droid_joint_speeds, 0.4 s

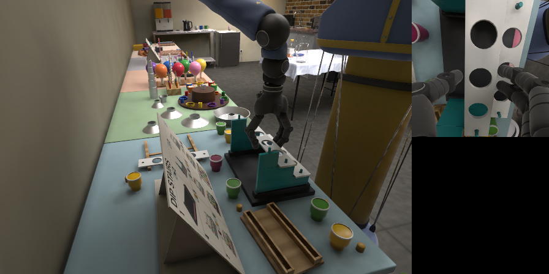R joints 87 30 -119 122 -65 -17 25, 533 -107 137, -2 0 -100, -89 45 2, 61, tips 0 -43 177, 15 41 178, -15 41 178. Torso joints 878. Base. Camera 1147 303 543, -56 -68 -47, -76 65 -3

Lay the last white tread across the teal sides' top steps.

[0.13, 0.04, 0.08, 0.12, -0.10, 0.12, 0.08, 0.59, 0.000, 0.000, 0.000, 0.000, 0.000, 0.000, 0.000, 0.000, 0.000, 0.000, 0.000, 0.000, 0.000]
